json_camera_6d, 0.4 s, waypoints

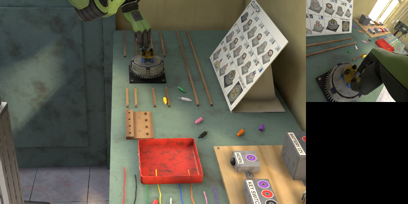R -37 -212 1669, 3 83 55, 52 46 -72, 6, tips 15 32 124, 16 61 125, 6 44 74, -10 40 66. Base. Camera 814, 3 -85 -53
{"arm": {"position": [-0.037, -0.212, 1.669], "rotation": [0.855, -0.305, 0.419, 0.518, 0.462, -0.720], "gripper": 0.006, "thumb": [0.015, 0.032, 0.124], "index": [0.016, 0.061, 0.125], "middle": [0.006, 0.044, 0.074], "ring": [-0.010, 0.040, 0.066]}, "base": [0.000, 0.000, 0.000]}

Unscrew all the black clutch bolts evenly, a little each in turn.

{"arm": {"position": [-0.037, -0.205, 1.671], "rotation": [0.937, -0.282, 0.205, 0.327, 0.509, -0.796], "gripper": 0.005, "thumb": [0.015, 0.032, 0.124], "index": [0.015, 0.062, 0.125], "middle": [0.006, 0.044, 0.074], "ring": [-0.010, 0.040, 0.065]}, "base": [0.000, 0.000, 0.000]}
